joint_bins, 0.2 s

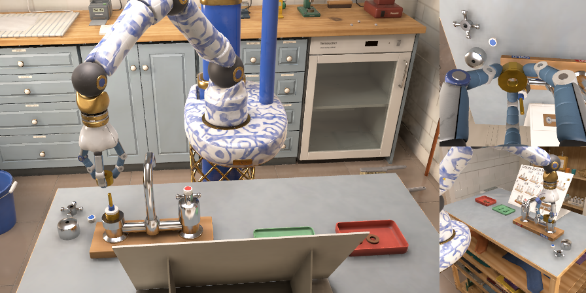R joints 48 33 13 85 -8 62 -97, 465 -327 985, 1 -1 -100, 44 90 0, 34, tips 0 -25 145, 21 12 145, -22 13 145. Torso joints 531. Base. Camera 1412 -102 1616, -86 5 -51, 6 100 -1

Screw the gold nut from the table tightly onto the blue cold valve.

115 135 128 100 128 149 143 34 128 128 128 128 128 128 128 128 128 128 128 128 128
